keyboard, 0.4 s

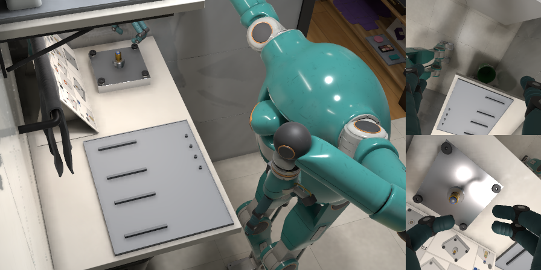R -172 1177 1504, 1 100 0, 85 -1 -52, 45, tips 0 -32 130, 12 31 130, -12 30 131. L 222 1030 728, 1 100 0, -76 1 -65, 126, tips 0 75 145, 12 -74 147, -12 -74 147. Base. Camera 1350, 5 74 68, 100 -6 0

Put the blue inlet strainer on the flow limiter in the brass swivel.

esc
